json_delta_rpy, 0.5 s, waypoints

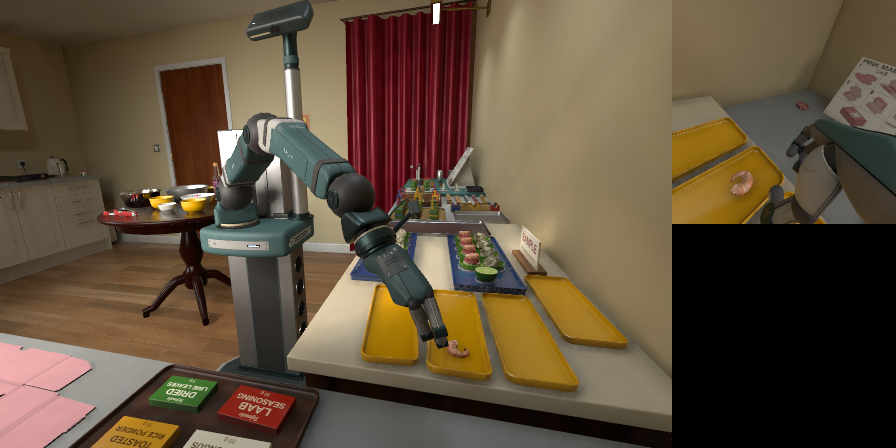R 543 615 49, -15 37 -92, 93 37 -1, 28, tips 16 17 107, 16 77 108, 6 43 74. Base. Camera 983 608 314, -93 -28 -23, -28 96 -4

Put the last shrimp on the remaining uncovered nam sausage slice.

{"arm": {"position": {"x": -34.1, "y": 35.6, "z": -27.8}, "rotation": {"roll": -0.9, "pitch": -0.6, "yaw": 4.4}, "grip": 0.29, "thumb": {"thumb_x": -0.1, "thumb_y": -0.2, "thumb_z": -0.1}, "index": {"index_x": -0.8, "index_y": -0.3, "index_z": 0.0}, "middle": {"middle_x": 0.0, "middle_y": 0.1, "middle_z": 0.0}}}
